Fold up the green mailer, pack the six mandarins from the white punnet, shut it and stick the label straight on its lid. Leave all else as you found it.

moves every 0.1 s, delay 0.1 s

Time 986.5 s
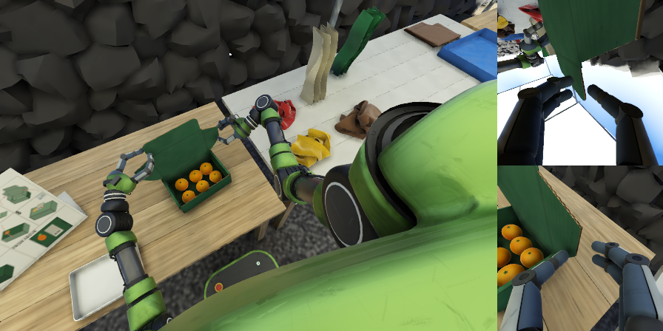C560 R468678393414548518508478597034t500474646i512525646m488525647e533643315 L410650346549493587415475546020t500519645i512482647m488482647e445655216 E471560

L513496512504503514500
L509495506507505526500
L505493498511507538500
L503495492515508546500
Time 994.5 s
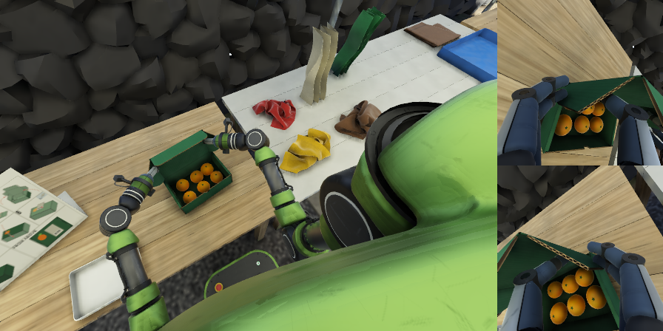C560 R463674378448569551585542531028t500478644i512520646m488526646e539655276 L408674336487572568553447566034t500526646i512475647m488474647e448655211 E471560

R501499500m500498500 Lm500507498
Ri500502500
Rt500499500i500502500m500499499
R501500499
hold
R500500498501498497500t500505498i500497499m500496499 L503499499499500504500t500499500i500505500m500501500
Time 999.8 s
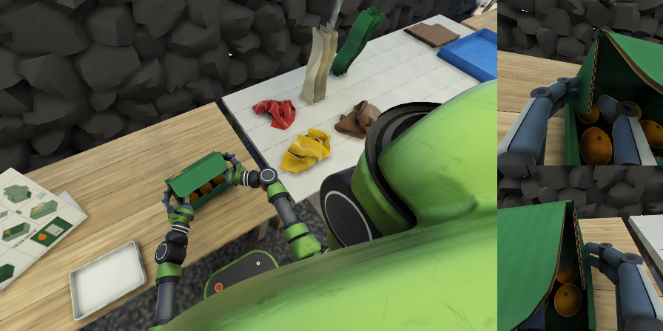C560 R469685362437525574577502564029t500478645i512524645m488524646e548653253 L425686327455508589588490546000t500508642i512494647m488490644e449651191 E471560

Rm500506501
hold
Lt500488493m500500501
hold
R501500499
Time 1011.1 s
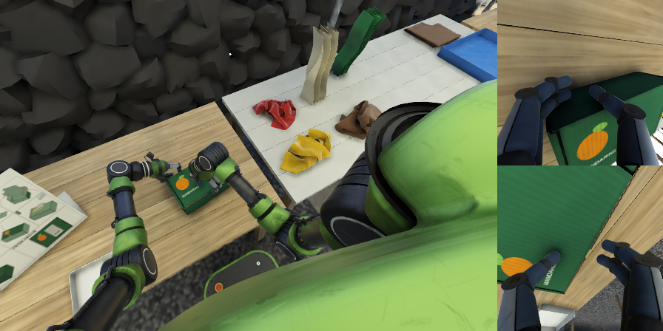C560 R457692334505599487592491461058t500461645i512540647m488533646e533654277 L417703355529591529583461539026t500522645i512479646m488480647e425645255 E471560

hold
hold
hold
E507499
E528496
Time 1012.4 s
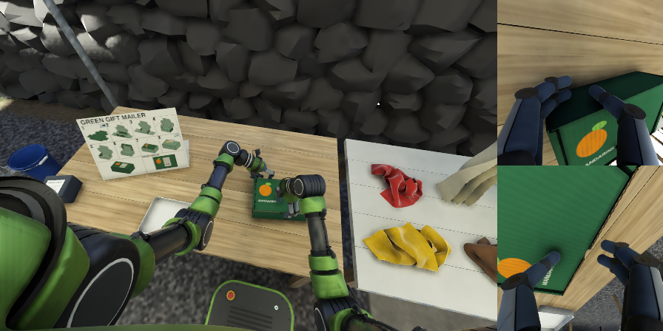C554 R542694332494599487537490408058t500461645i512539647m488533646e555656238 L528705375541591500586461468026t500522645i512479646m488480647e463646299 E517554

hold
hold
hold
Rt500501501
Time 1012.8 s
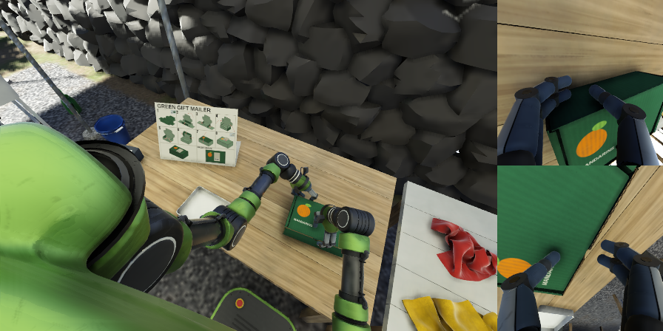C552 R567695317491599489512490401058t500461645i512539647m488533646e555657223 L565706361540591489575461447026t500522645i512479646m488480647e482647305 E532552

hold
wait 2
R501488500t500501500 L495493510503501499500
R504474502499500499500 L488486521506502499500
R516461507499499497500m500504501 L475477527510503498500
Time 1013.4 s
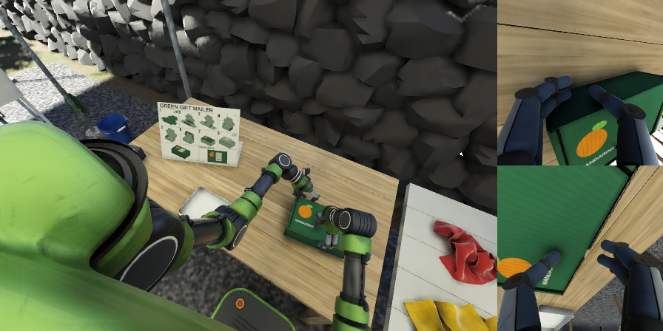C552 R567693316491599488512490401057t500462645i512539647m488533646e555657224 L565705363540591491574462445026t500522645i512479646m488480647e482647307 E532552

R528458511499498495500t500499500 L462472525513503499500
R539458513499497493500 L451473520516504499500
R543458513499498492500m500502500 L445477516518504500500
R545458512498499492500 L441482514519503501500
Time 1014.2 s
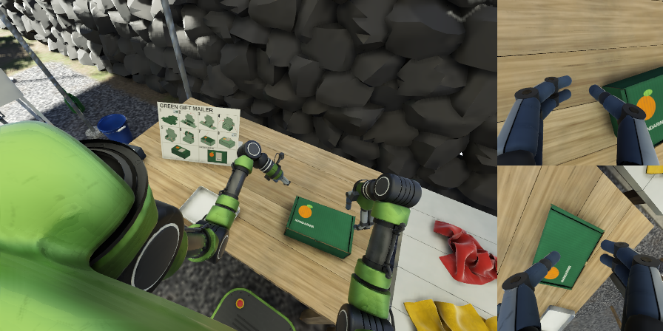C552 R594663325507599485513484402060t500461645i512539647m488538647e567649248 L529690378541588525570487430026t500522645i512479646m488480647e466654294 E532552

R545458512498500492500 L439488510520502502500
R545458511499501492500 L439488510520502502500
R544458511499501492500 L439488510519502502500
R544458510500501492500 L439489511519502503500
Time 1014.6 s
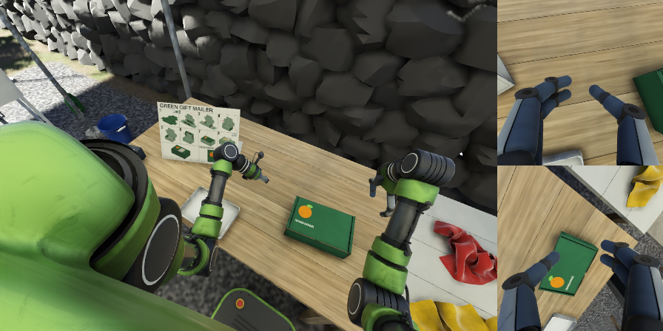C552 R611648329516597483511481402060t500461645i512539647m488538647e575640259 L507686382541580545568506427026t500522645i512479646m488480647e460656285 E532552

R543457510499500493500 L440489512519502504500
R542455508497498494500 L440490511519502504500
R538455505494497496500 L439490511519501504500
R526468502 L439491511519502505500
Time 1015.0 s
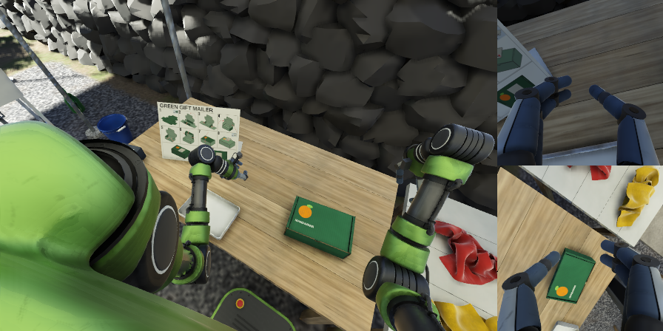C552 R625635333524595481510478403060t500461645i512539647m488538647e582633267 L488682387540570559566523428026t500522645i512479646m488480647e458657282 E532552

L439490511519502506500
R503496498 L439490511518503508500
L439490510518503509500
L439490511517503511500
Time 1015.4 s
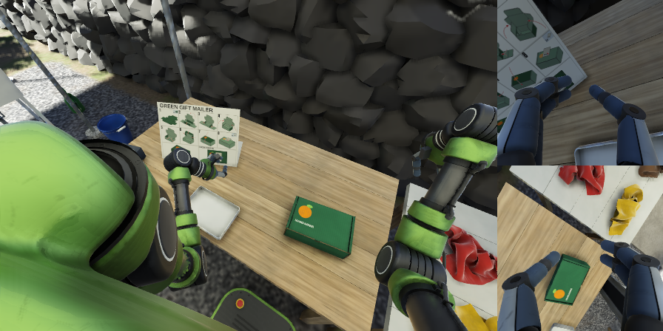C552 R631627333526594478511474404060t500461645i512539647m488538647e587626272 L466679391538557573562543434026t500522645i512479646m488480647e455657280 E532552

L439491512517503511500
L439491512516503512500
L439492512515504512500
L439492511514503512500
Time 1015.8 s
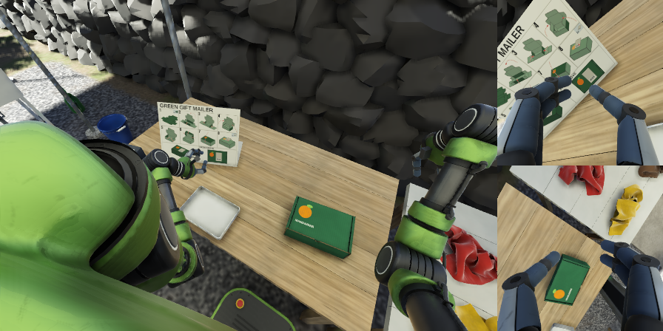C552 R632627333526594478511474404060t500461645i512539647m488538647e587626272 L444675396534545582552564443026t500522645i512479646m488480647e451656284 E532552

L439491512514503512500
R500499499 L439491511513503512500
L439490512513503512500
L439490511513503513500
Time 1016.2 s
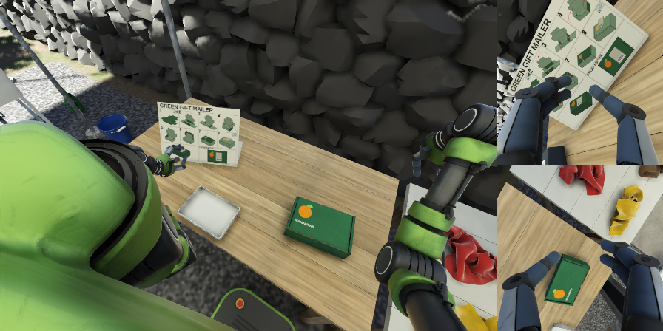C552 R632627333526594478511474404060t500461645i512539647m488538647e587626272 L419672402532534588537581455026t500522645i512479646m488480647e442654292 E532552

L439489511513503513500
L439489511513503514500
L439488511513503515500
L440487510512502515500
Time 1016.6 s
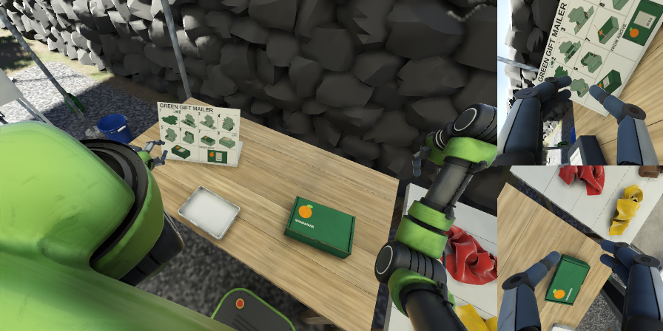C552 R632627333526594478511474404060t500461645i512539647m488538647e587626272 L397668406532524592521592468026t500522645i512479646m488480647e431649298 E532552

L440485509511502516500
L440483508511501516500
L444482507511501515500
L461487503508500510500
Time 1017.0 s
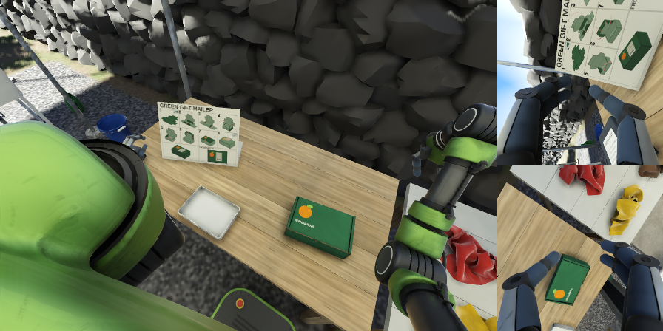C552 R632627333526594478511474404060t500461645i512539647m488538647e587626271 L375663410531517594502598482026t500522645i512479646m488480647e420642303 E532552

hold
L496498499
hold
hold
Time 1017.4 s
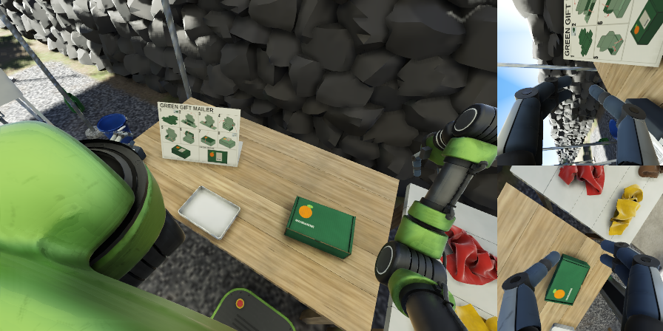C552 R632627333526594478511474404060t500461645i512539647m488538647e587626271 L368661411530514594496599487026t500522645i512479646m488480647e418641304 E532552

hold
hold
L501498498
hold
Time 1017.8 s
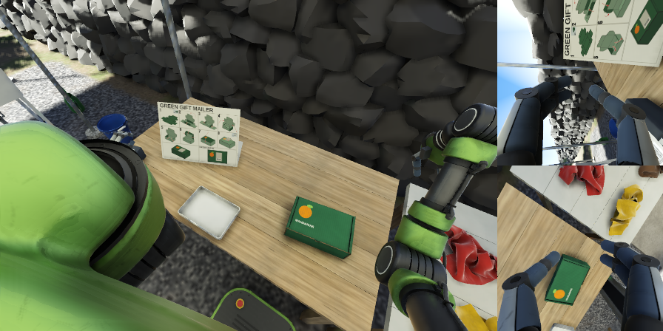C552 R632627333526594478511474404060t500461645i512539647m488538647e587626271 L368661411530514594496599487026t500522645i512479646m488480647e417641304 E532552

hold
hold
hold
B497503500
B488510501
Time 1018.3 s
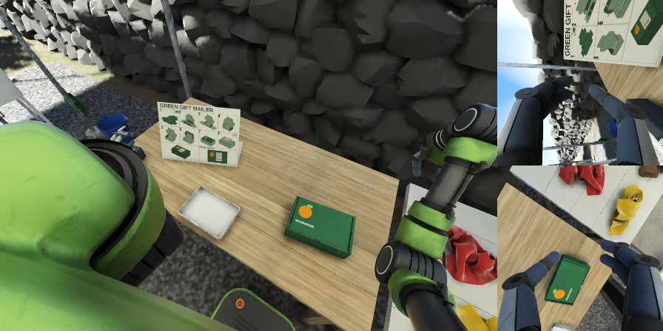C552 R632627333526594478511474404060t500461645i512539647m488538647e587626271 L368661411530514594496599487026t500522645i512479646m488480647e417641304 E532552

B476520503
B466528504
B460534505
B458535505
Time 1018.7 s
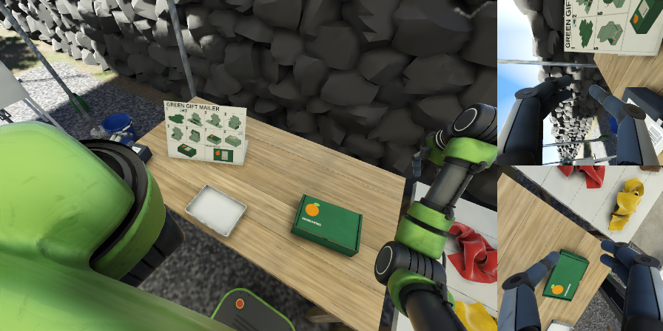C552 R631627333525594478511474404060t500461645i512539647m488538647e582626270 L367660410529514595496599487026t500522645i512479646m488480647e412641302 E532552

B461533505
L504499501 B468526504
B479517503
B492507501
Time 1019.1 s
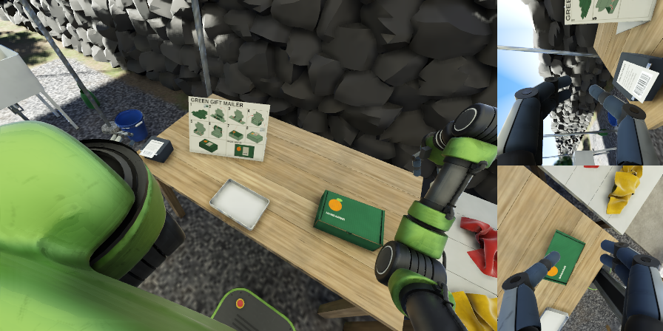C552 R633626334526594478511474404060t500461645i512539647m488538647e590626272 L369661411530514594496599487026t500522645i512479646m488480647e420641305 E532552

hold
hold
hold
hold
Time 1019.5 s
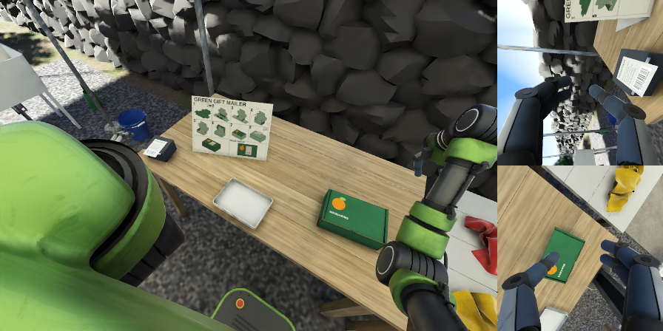C552 R632628333525594478511474404060t500461645i512539647m488538647e586626271 L368660411530514594495599486026t500522645i512479646m488480647e417641304 E532552

hold
hold
hold
hold
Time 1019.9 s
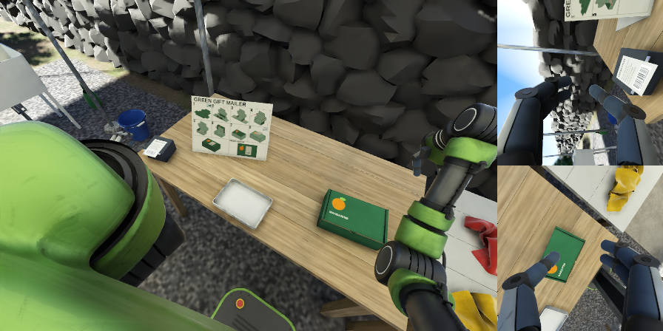C552 R632626333526594478511474404060t500461645i512539647m488538647e588626272 L368661411530514594496599487026t500522645i512479646m488480647e418641304 E532552

hold
hold
hold
R499499498
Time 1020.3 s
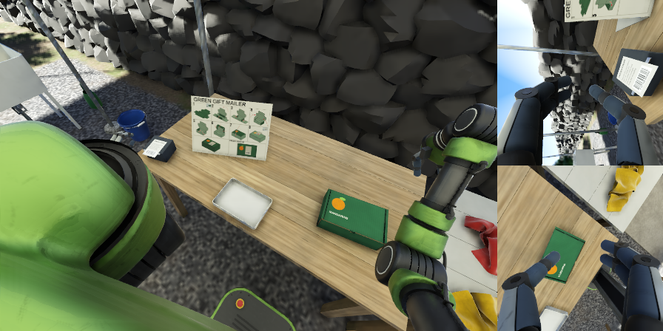C552 R632627333526594478511474404060t500461645i512539647m488538647e587626271 L368661411530514594496599486026t500522645i512479646m488480647e417641304 E532552

R500504498e500504501 L500503498e500504501
R501512498e500512501 L501511499e500512501
R501522498e500520500 L501521499e500520501
R501529499e499526499 L501528499e500524501
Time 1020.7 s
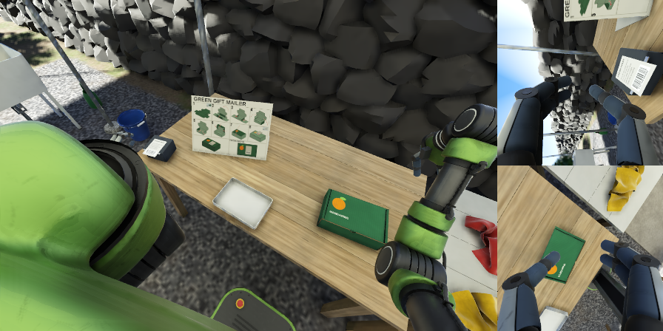C552 R632627333526594478511474404060t500461645i512539647m488538647e587627271 L368661411530514594496599487026t500522645i512479646m488480647e418642304 E532552

R500530499e499527499 L501529499e500525501
R500527499e499526500 L500527498e500525501
R500524498e500525501 L500524498e500525501
R501524498e500524501 L500523498e500525501
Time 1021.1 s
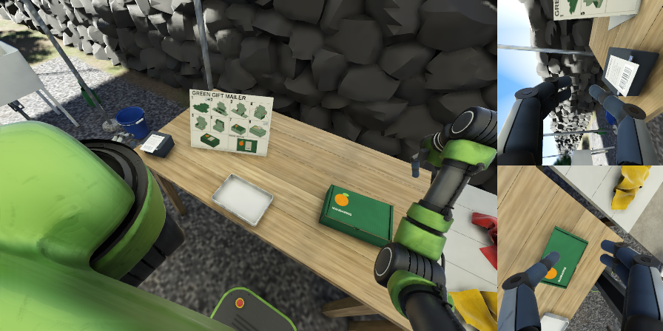C552 R632629333526594478511474404060t500461645i512539647m488538647e587628271 L368663411530514594496599487026t500522645i512479646m488480647e418642304 E532552

R501521498e501523502 L501520499e500525501
R501513498e502517503 L501513499e500520501
R500505498
hold
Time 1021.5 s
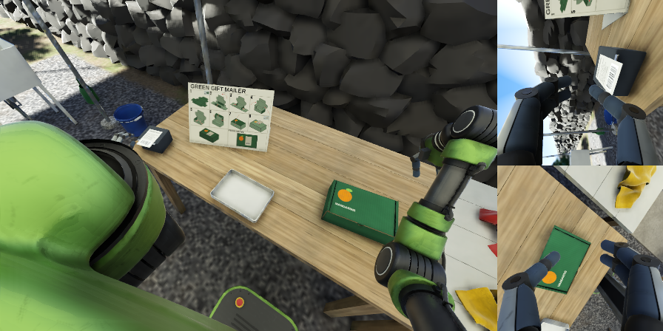C552 R632628333526594478511474404060t500461645i512539647m488538647e587626271 L368662411530514594496599486026t500522645i512479646m488480647e418641304 E532552

hold
hold
hold
R503503500500500501500 L500502499
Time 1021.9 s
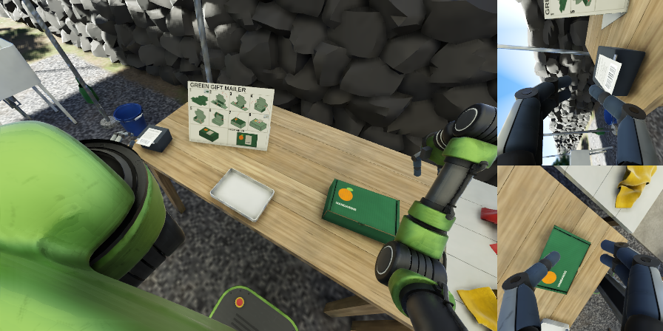C552 R632627333526594478511474404060t500461645i512539647m488538647e587626272 L368661411530514594496599487026t500522645i512479646m488480647e418641304 E532552

R513514503500498506500 L500516499
R525528505499496512500 L500532498
R534538504496493518500 L500543497
R537540500493491522500 L500544497500501500500
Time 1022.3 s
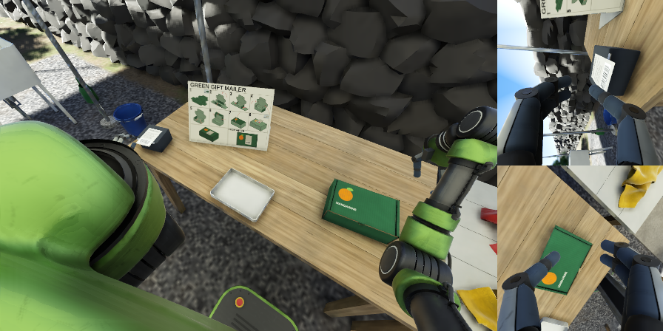C552 R636631335520595477515474404060t500461645i512539647m488538647e591625271 L368666411530514594496599487026t500522645i512479646m488480647e418641304 E532552

R534537495491488524500 L500530498
R528534489491487525500 L500514499
R522529482491485524500
R517523477492484522500
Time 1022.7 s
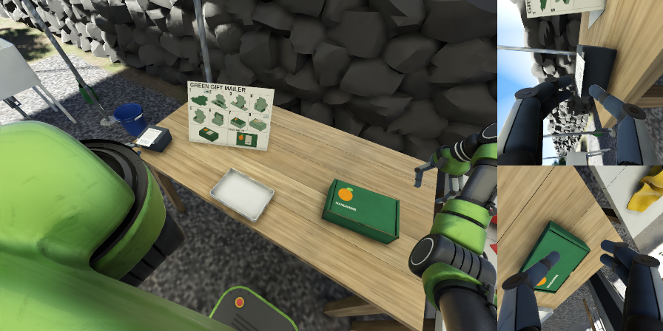C552 R648647333493594467538471412060t500461645i512539647m488538647e606609272 L368678411531514594496599487026t500522645i512479646m488480647e416640305 E532552

R510514481495488515500 L500499498
hold
hold
hold
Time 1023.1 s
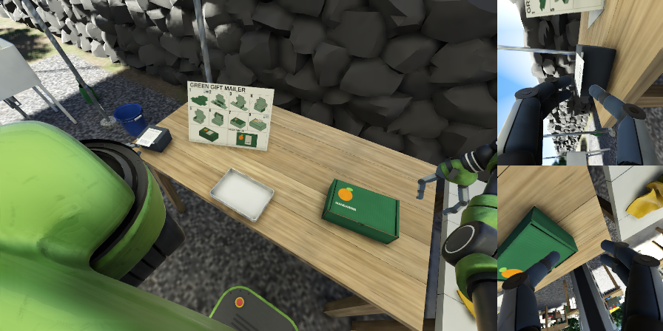C552 R651651328482590459553474420060t500461645i512539647m488538647e611601273 L368678411531514594496599487026t500522645i512479646m488480647e416640305 E532552

hold
R500500498
hold
R500500497
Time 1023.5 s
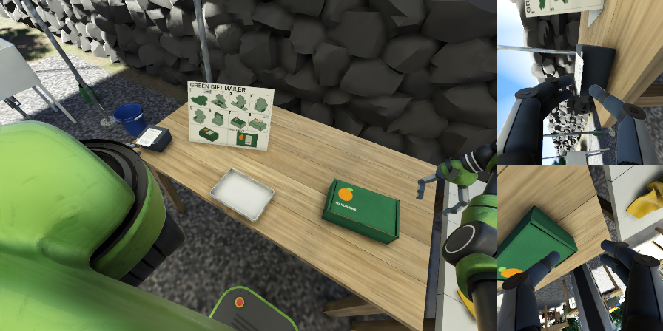C552 R651651328483590459553474420060t500461645i512539647m488538647e611601273 L368678411531514594496599487026t500522645i512479646m488480647e416640305 E532552

hold
hold
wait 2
Rt500494502i500505501m500506501
Rt500483503i500516502m500517502
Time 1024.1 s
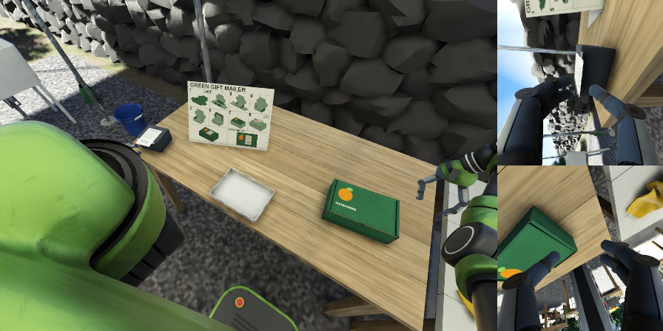C552 R651651327483590459553474420060t500461645i512539647m488538647e611602273 L368678411531514594496599487026t500522645i512479646m488480647e416640305 E532552

Rt500473502i500524502m500527502
Rt500474500i500530499m500526500
Rt500480497i500522497m500520498
Rt500488497m500512497
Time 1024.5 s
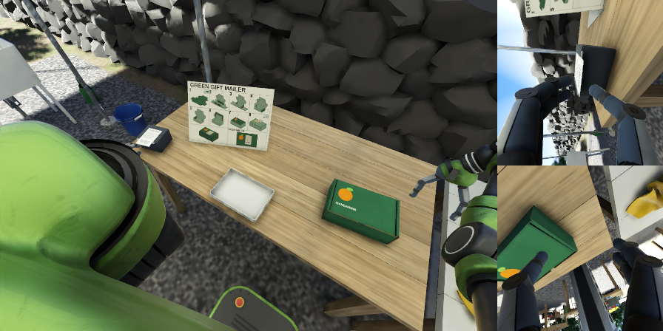C552 R651651327483590459553474420116t500433648i512566649m488565649e611602273 L368678411531514594496599487026t500522645i512479646m488480647e416640305 E532552

Rt500494498
Rm500503499
Rt500504500i500496500m500496500 L501499500
Rt500512500i500488500m500488500 L502500506
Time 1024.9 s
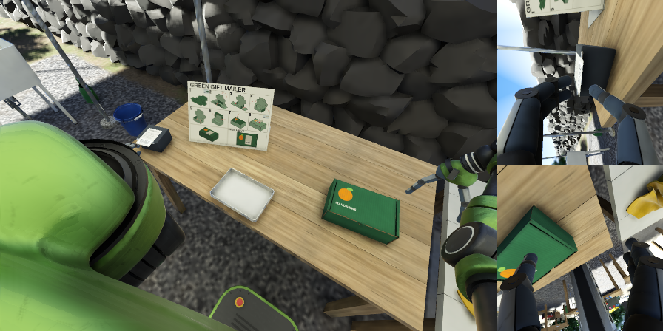C552 R651651327483590459553474420126t500426646i512573647m488573647e611602273 L368678411531514594496599487026t500522645i512479646m488480647e416640305 E532552

Rt500512500i500488500m500488500 L504501512
Rt500511500i500489500m500489500 L506502517
Rt500511500i500489500m500489500 L507502518
Rt500511500i500489500m500489500 L506502518
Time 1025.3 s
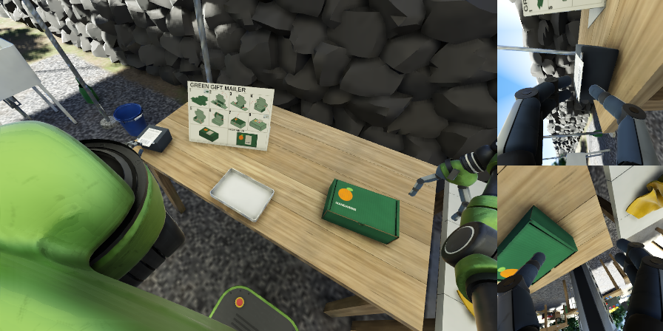C552 R651651327483590459553474420100t500441646i512558647m488558647e611602273 L369679416531514594496599487026t500522645i512479646m488480647e415637308 E532552

Rt500511500i500489500m500489500 L506502517
Rt500511499i500489498m500489498 L504501511
Rt500511495i500488494m500489494
Rt500511490i500488489m500488489 L501499500
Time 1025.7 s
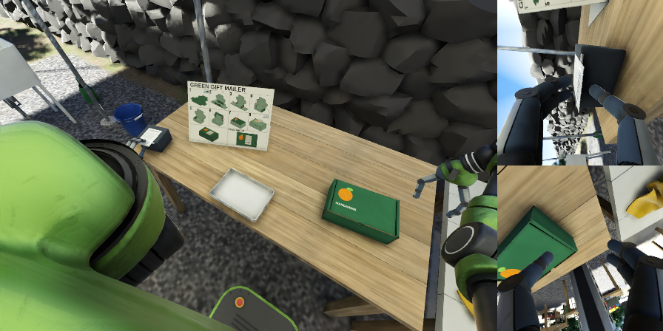C552 R651651327483590459553474420072t500454645i512544645m488543645e611602273 L371680421531514594496599487026t500522645i512479646m488480647e414635312 E532552

Rt500513485i500487486m500487486
Rt500512488i500489489m500489489
Rt500511493i500490494m500490494 Lt500498500i500502500m500502500
Rt500510497i500490498m500491498 Lt500496500i500505500m500505500
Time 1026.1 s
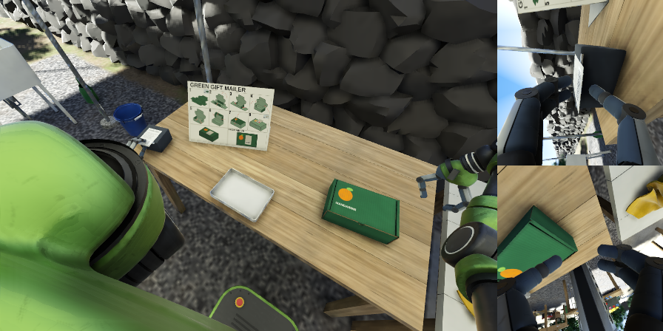C552 R651651327483590459553474420042t500469630i512529631m488529631e611602273 L371680421531514594496599487025t500522645i512479646m488480647e415635312 E532552

Rt500506499i500495499m500494499
Rt500506500i500495500m500495500 L500498499t500496500i500505500m500505500
Rt500502499i500499499m500498499 Lt500496500i500505500m500505500
Rt500502500i500499500m500498500 Lt500496500i500505500m500505500
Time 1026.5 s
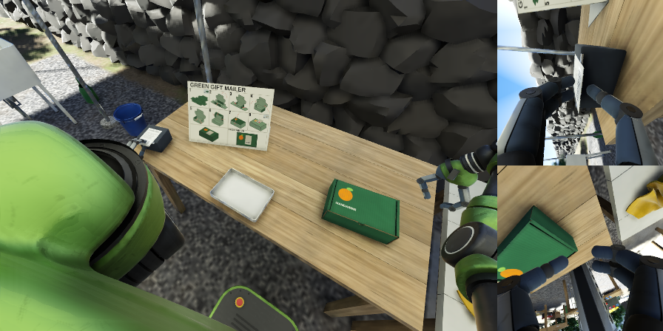C552 R651651327483590459553474420029t500476630i512523631m488523631e611602273 L371680421531514594496599487016t500518645i512484646m488485647e415635312 E532552

Rt500503498i500498499m500498499 Lt500496500i500505500m500505500
Rt500501500i500499500m500499500 Lt500496500i500505500m500505500
Rt500503499i500498500m500498500 Lt500496500i500505500m500505500
Rt500500501m500500501 Lt500496500i500505500m500505500
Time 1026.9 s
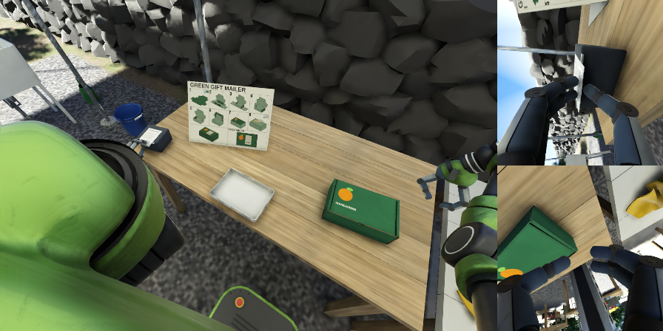C552 R651651327483590459553474420025t500479629i512521630m488521630e611602273 L371680421531514594496599487004t500512645i512491647m488491647e414635312 E532552

Rt500502499i500498499m500498499 Lt500496500i500505500m500505500
Rt500499501i500500501m500500501 Lt500496501i500504500
Lt500496501i500501500m500500499
Rm500501501 Lt500499500i500502499m500503499
